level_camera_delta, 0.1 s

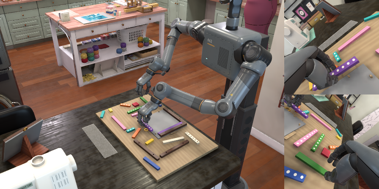R -10 924 1529, -3 100 -2, -86 -3 -51, 24, tips 17 27 124, 25 67 125, 6 67 124, -13 40 66. L -8 933 1229, -4 100 -2, 84 5 54, 13, tips 16 -31 123, 25 -60 125, 6 -61 125, -13 -41 57. Base. Camera 997, -1 52 85, 100 2 0

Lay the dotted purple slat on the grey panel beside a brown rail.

R500500500500500500501t500500500i500501500m500500501r500500500 L545500528500499499487t502490497i499506498m500505498r500500500 B500500500
